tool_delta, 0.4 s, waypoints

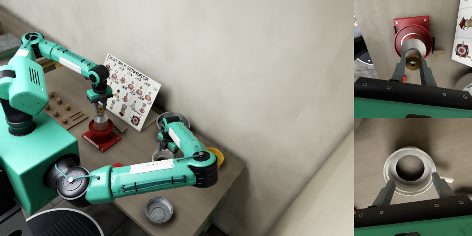R 109 1069 889, 1 100 -1, 73 -1 -69, 78. L -240 966 1054, 0 100 0, 80 0 60, 29. Base. Camera 1171, 10 67 73, 99 -15 0

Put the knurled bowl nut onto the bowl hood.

L500500506500500500495 B500500500
